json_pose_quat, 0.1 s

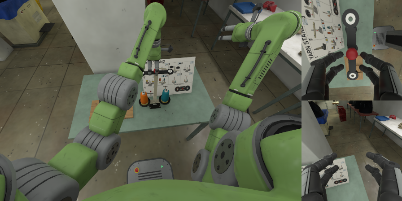R 622 -470 530, 83 -18 -53, -21 -98 0, 71, tips 19 -43 146, 18 44 146, -18 44 147, -18 -44 147. L 583 -82 387, 0 1 -100, -99 11 0, 41, tips 19 28 147, 18 -29 147, -18 -28 147, -18 28 147. Base. Camera 103 -11 838, 53 -6 -85, -12 -99 0
{"right": {"position": [0.622, -0.470, 0.530], "rotation": [0.054, 0.869, -0.092, 0.484], "gripper": 0.071, "thumb": [0.019, -0.043, 0.146], "index": [0.018, 0.044, 0.146], "middle": [-0.018, 0.044, 0.147], "ring": [-0.018, -0.044, 0.147]}, "left": {"position": [0.583, -0.082, 0.387], "rotation": [0.003, -0.668, 0.744, 0.001], "gripper": 0.041, "thumb": [0.019, 0.028, 0.147], "index": [0.018, -0.029, 0.147], "middle": [-0.018, -0.028, 0.147], "ring": [-0.018, 0.028, 0.147]}, "base": [0.000, 0.000, 0.000]}

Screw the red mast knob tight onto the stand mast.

{"right": {"rotation": [0.054, 0.869, -0.091, 0.484]}, "left": {"position": [0.575, -0.084, 0.386], "rotation": [0.003, -0.831, 0.557, 0.003], "thumb": [0.019, 0.029, 0.146], "index": [0.018, -0.028, 0.147], "ring": [-0.018, 0.028, 0.146]}}
